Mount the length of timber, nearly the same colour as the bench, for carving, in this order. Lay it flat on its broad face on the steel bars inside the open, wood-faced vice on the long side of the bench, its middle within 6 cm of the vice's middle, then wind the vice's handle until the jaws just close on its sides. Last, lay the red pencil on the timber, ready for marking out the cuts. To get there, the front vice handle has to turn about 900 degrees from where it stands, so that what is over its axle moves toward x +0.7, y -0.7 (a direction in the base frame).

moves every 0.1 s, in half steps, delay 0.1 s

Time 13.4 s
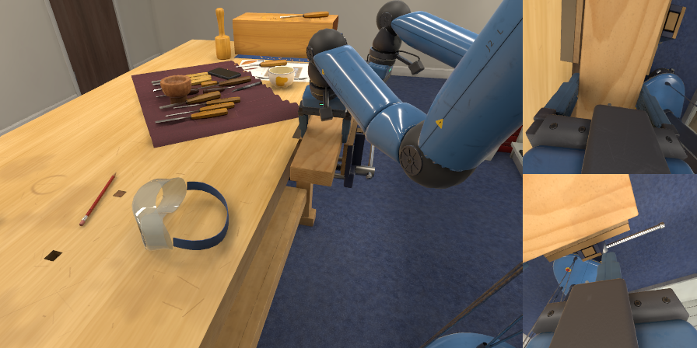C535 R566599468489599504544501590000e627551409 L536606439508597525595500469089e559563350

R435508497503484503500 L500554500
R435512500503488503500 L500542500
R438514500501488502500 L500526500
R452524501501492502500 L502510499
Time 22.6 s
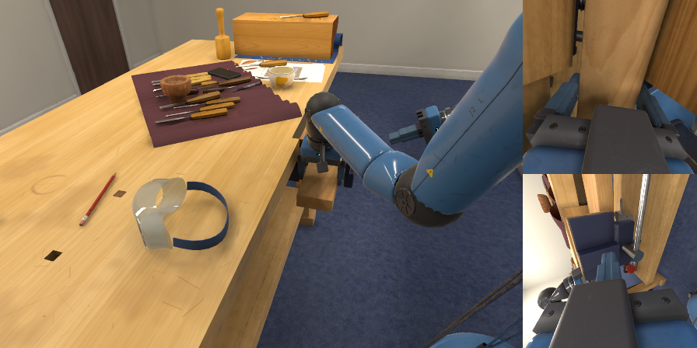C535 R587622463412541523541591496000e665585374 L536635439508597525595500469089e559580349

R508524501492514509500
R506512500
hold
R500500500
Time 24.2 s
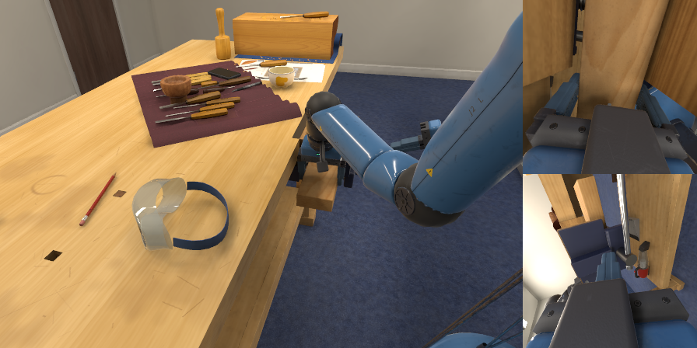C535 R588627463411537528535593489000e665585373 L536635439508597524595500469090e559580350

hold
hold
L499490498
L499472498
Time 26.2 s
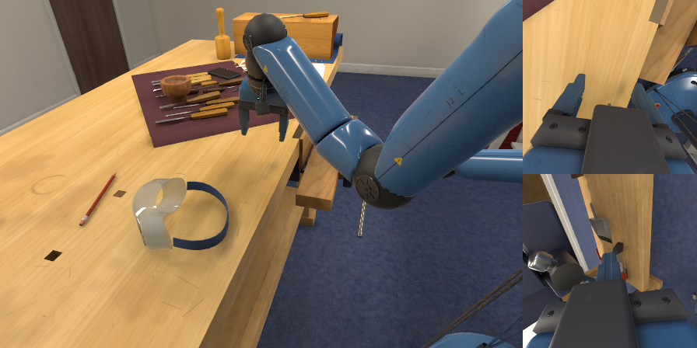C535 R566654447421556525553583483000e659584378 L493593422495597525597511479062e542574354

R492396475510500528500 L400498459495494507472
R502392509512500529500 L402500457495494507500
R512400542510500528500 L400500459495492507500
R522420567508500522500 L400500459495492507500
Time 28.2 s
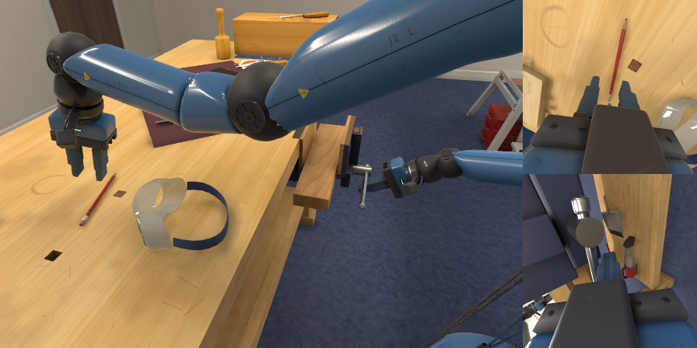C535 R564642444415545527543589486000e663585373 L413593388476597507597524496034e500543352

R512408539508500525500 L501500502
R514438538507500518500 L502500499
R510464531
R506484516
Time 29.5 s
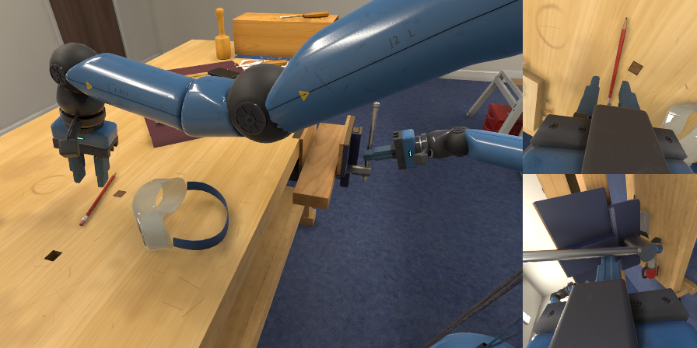C535 R569629460410532528531595490000e660584381 L413600388476597508597524497025e500543352

R517572564492502478500 L500536503
R508590535491500474500 L501526502
R500598506491500471500 L500520500500500500480
R489594475491500474500 L500510500
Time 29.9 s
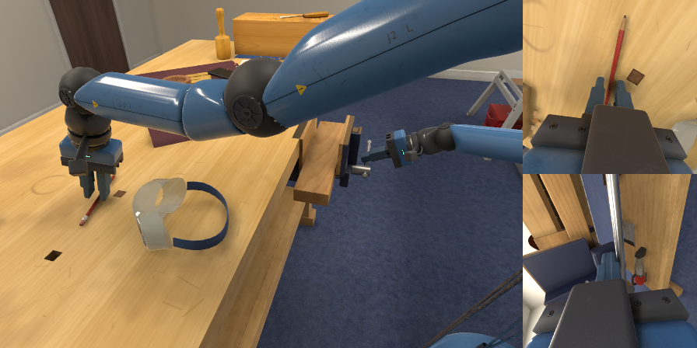C535 R571645472416548527545588485000e653581394 L413607389476597508597524498014e499541352

R480582449492500478500 L500502500
R474558428494500484500
R471532415497500490500
R471496409500498500500
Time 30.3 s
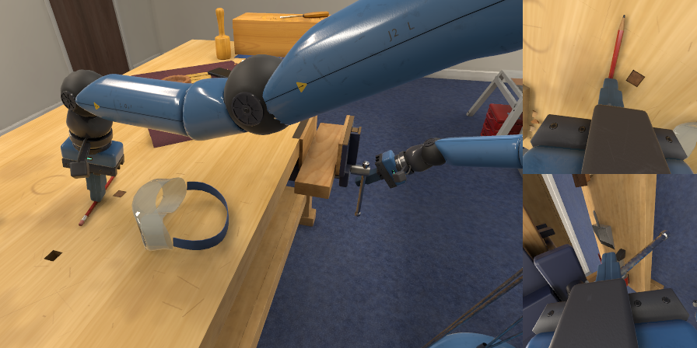C535 R567659461424560525557580481000e651581390 L413607389476597507597525498000e499541352

R471462412503498510500
R476430431505500519500
R483412452508500525500 L502504499
R492416478509500524500 L502492499
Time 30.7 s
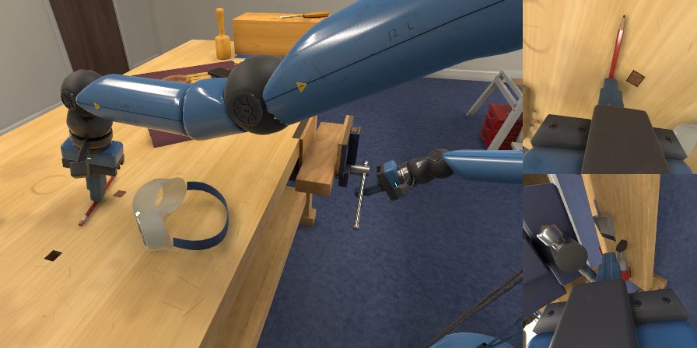C535 R563650445419553526550585483000e661585376 L413607389476597507597525498000e499541352

R496428498508498519500 L500476500
R499440508506498516500 L500450500
R502450512504500515500 L502434499
R504456517505500512500 L502442499
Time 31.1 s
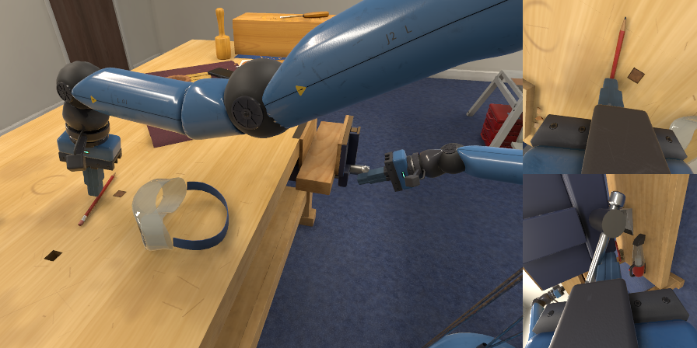C535 R563638445413541528539591487000e664585373 L413600389476597508597524498000e500543352

R507460520505500509500 L500460497
R507466520505500509500 L499482498
R507476520504500507500 L500496500
R506482516
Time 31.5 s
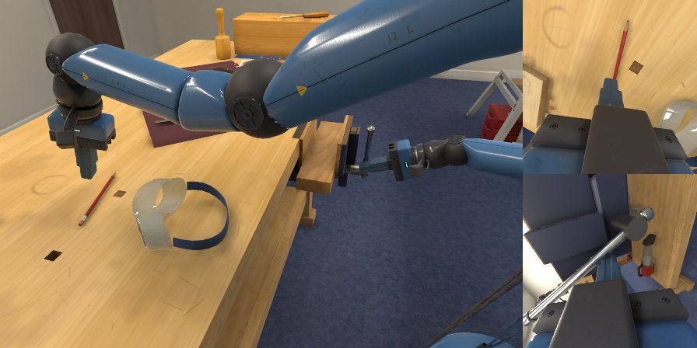C535 R564632448411535528533594489000e664585373 L412593389476597508597524498000e499542352

hold
hold
L502496499
hold
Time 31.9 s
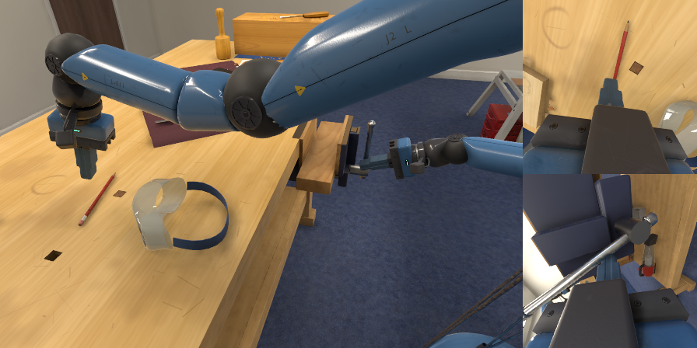C535 R564631449410535528533594489000e664585373 L412593389476597508597524498000e499542352

hold
L503496500
L503496500
hold
hold
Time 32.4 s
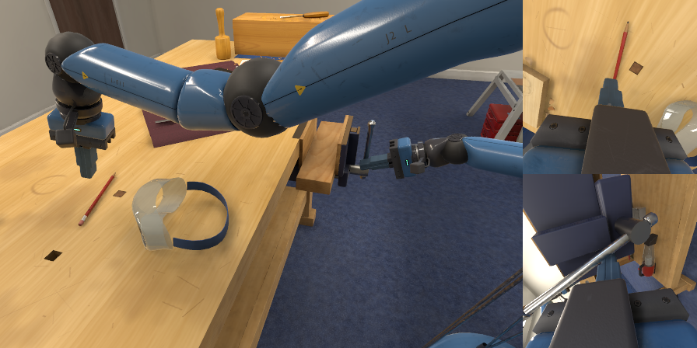C535 R564631449410535527533594489000e664585373 L412593389476597508597524498000e499542352

R503496497501502502500 L502512499500500500520
R508500488500502497500 L502528499
R530496477 L502542499
R554490468 L500548500
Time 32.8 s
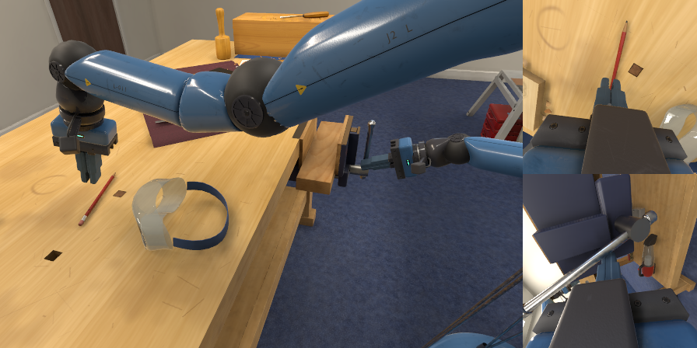C535 R567631447411536528534593489000e666585370 L413599389476597508597524498020e500542352

R564480470499500498500 L499544498
R565474474 L499536498
R551480480 L500526500
R535486486 L500520500
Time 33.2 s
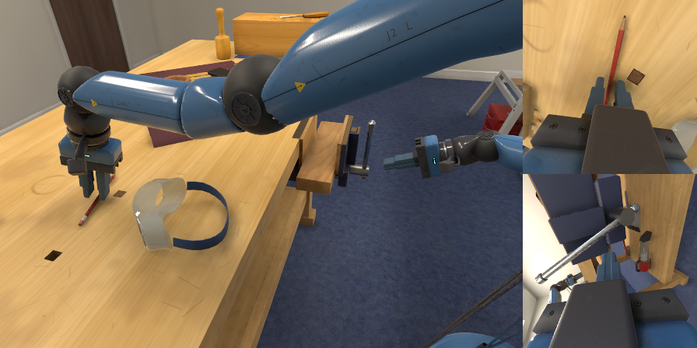C535 R580626441411537528535593488000e673584359 L413607389476597508597524498020e499541352

R516492494 L498510501
hold
R497500500
hold
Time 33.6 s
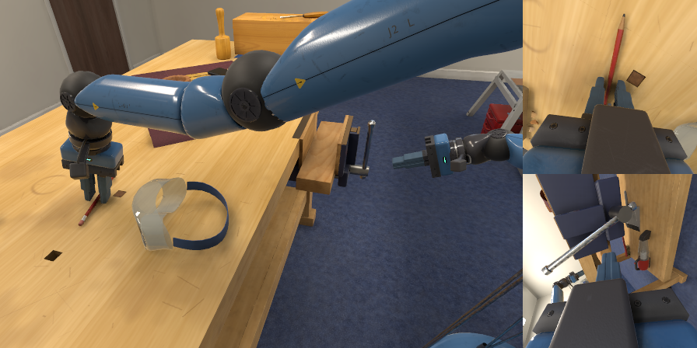C535 R582625440411537528535593488000e674584357 L412608389476597507597524498020e499540353

L500506500
L500506500501502502480
hold
L498506501500500500500
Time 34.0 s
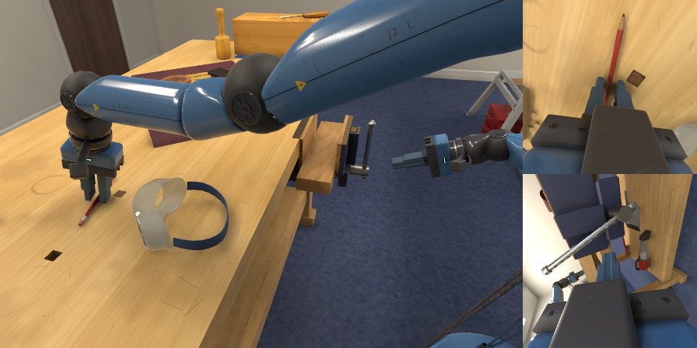C535 R582625440411537528535593488000e674584357 L413608389476597508597524497020e499541352

hold
hold
hold
R500500500
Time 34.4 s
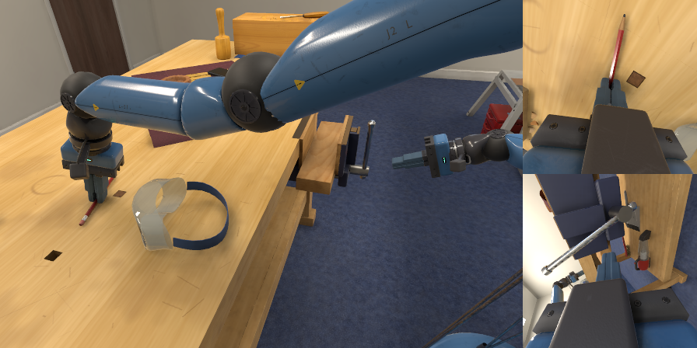C535 R582625440411537528535593488000e674584357 L412608389476597508597524497006e499541353

hold
L500500500
L500490500
L500472500
L500446500
L502432499
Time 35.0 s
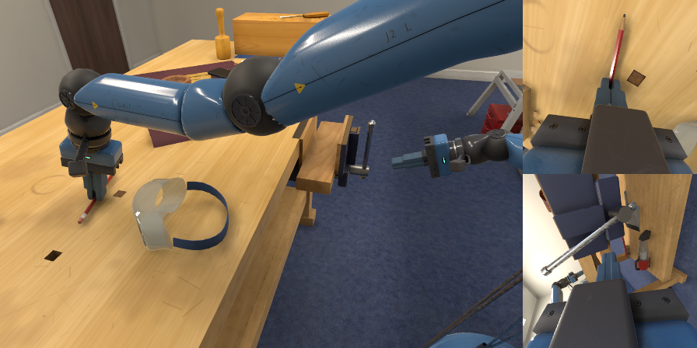C535 R582625440411537528535593488000e674584357 L412604389476597508597524497006e500542352

L502442499
L502462499
L500480500
hold
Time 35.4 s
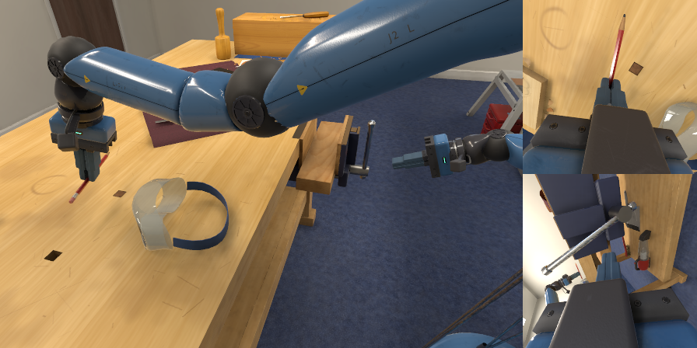C535 R582625440411537528535593488000e674584357 L412593389476597508597524497006e499542352

hold
hold
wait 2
L499502498
hold
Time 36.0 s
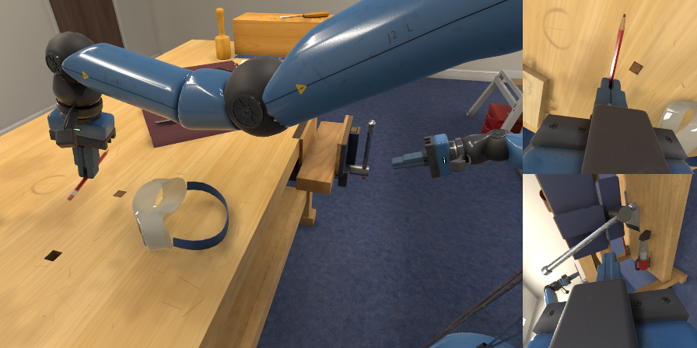C535 R582625440411537528535593488000e674584357 L412593389476597508597524497006e499542352

hold
hold
L519500510
L541500521499502498500
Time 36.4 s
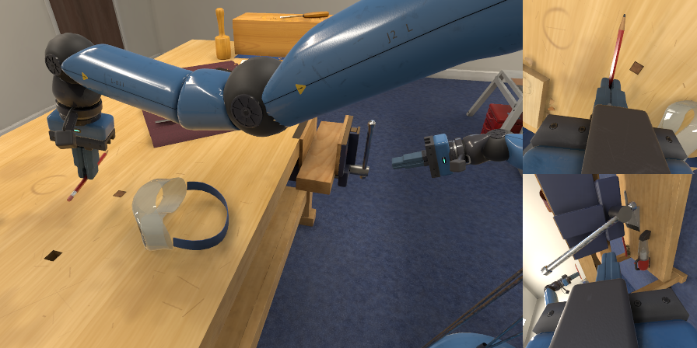C535 R582625440411537528535593488000e674584357 L414593390476597508597524497006e500543352

L564502533500506497500
L583502543502506496500
L595504548500506494500
L598502548499506496500
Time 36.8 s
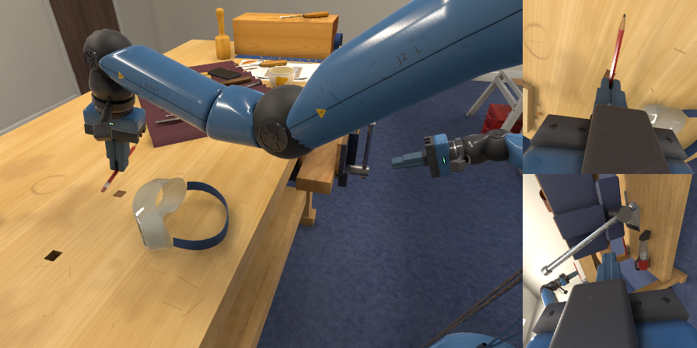C535 R582625440411537528535593488000e674584357 L430594399479597509597522493006e511554355

L598502548499506496500
L599504550500506494500
L596504550500506494500
L599504550500506494500
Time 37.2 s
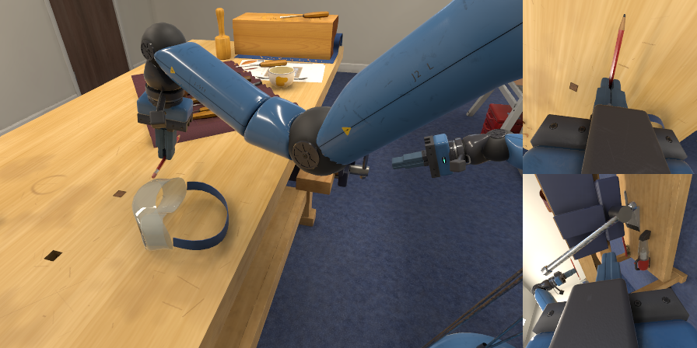C535 R582625440411537528535593488000e674584357 L449594408482598510598519490006e520561357

L599502550500508494500
L598502551500508494500
L596502550500506494500
L598504548500506494500
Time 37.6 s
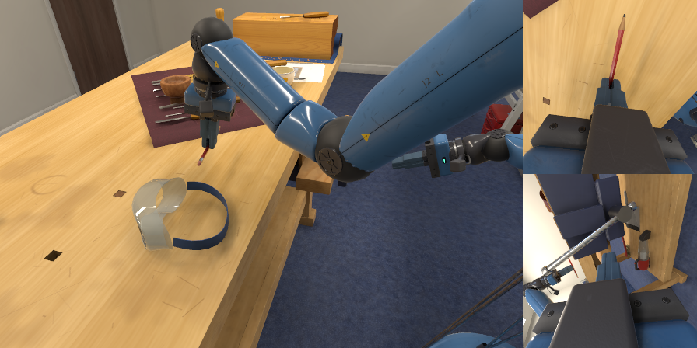C535 R582625440411537528535593488000e674584357 L473595421486598511597516484006e533567361

L598502548500506494500
L598502548500506494500
L596502550500506494500
L596504550500506494500
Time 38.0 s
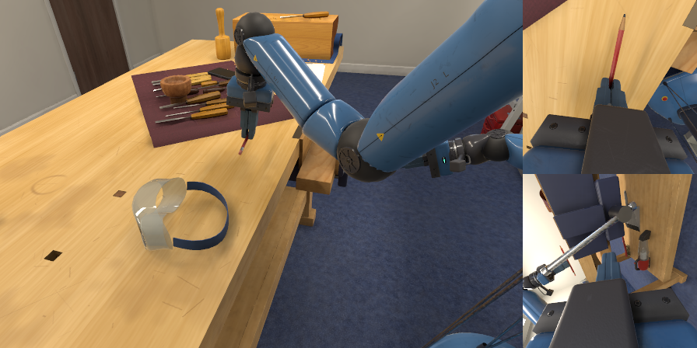C535 R582625440411537528535593488000e674584357 L494596432490599512597512480006e541569364

L598502548500508494500
L598502548502508496500
L598502548502506496500
L598502548500506494500
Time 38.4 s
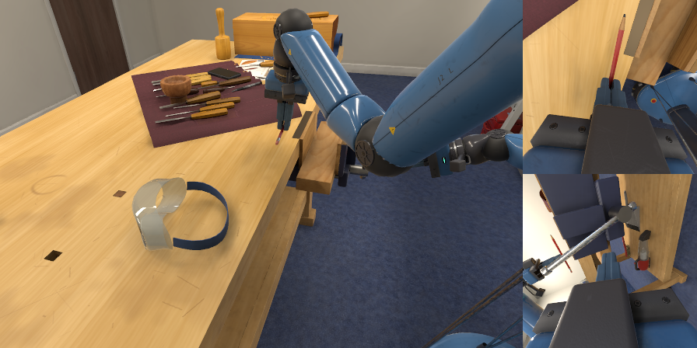C535 R582625440411537528535593488000e674584357 L516597443494599513596509475006e549569368

L596504550500506494500
L591512546499506496500
L575538536496506495500
L552566524493504495500
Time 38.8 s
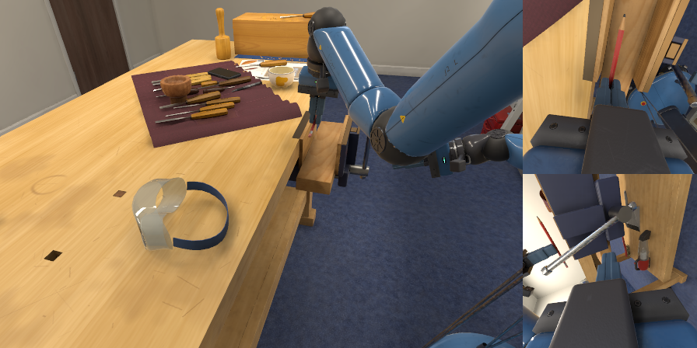C535 R582625440411537528535593488000e674584357 L535601453498599511595506470006e556567373

L526586509493502495500
L506594500492500496500
L499590496493500498500
L497576497494500500500
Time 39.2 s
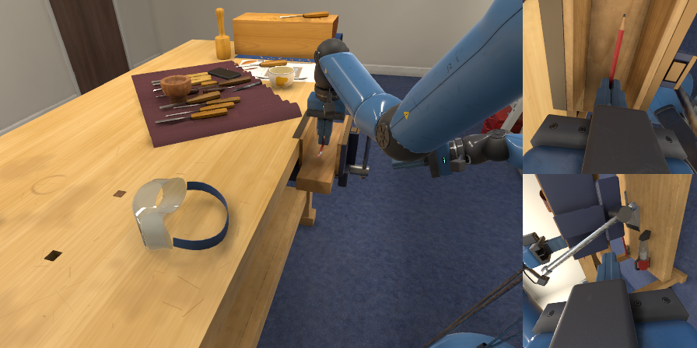C535 R582625440411537528535593488000e674584357 L538620454501600505595501469006e557567374

L500554497
L500530500
L500512500500500500500
hold
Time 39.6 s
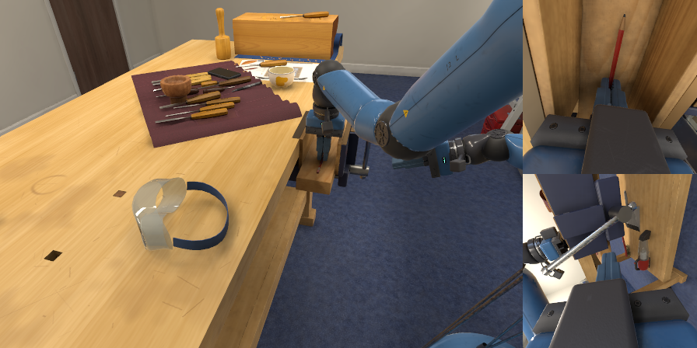C535 R582625440411537528535593489000e674584357 L539628454500600503595501469006e557566375

hold
L499504498499500498520
hold
hold
